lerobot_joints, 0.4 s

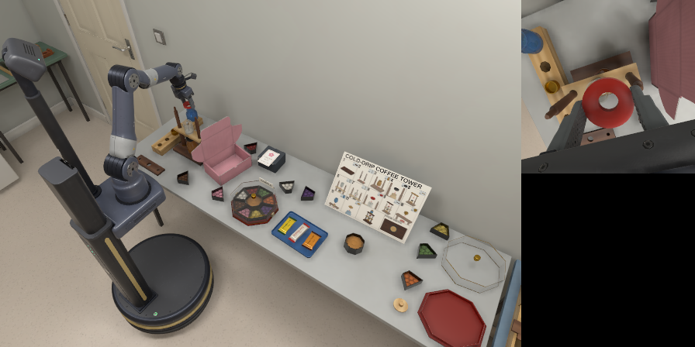R joints -15 35 74 -4 61 18, 576 126 368, 19 -1 -98, -2 -100 1, 56. Torso joints 573. Base. Camera -400 -1146 1476, 53 43 -73, 60 -80 -4
{"j1.pos": -14.8, "j2.pos": 34.6, "j3.pos": 74.3, "j4.pos": -3.6, "j5.pos": 60.9, "j6.pos": 17.6, "grip.pos": 51, "t1.pos": 572.8, "forward.pos": 0.0, "left.pos": 0.0, "turn_left.pos": 0.0}

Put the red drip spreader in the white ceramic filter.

{"j1.pos": -14.7, "j2.pos": 34.5, "j3.pos": 74.4, "j4.pos": -3.5, "j5.pos": 60.9, "j6.pos": 17.5, "grip.pos": 47, "t1.pos": 572.8, "forward.pos": -3.5, "left.pos": 22.3, "turn_left.pos": -0.1}
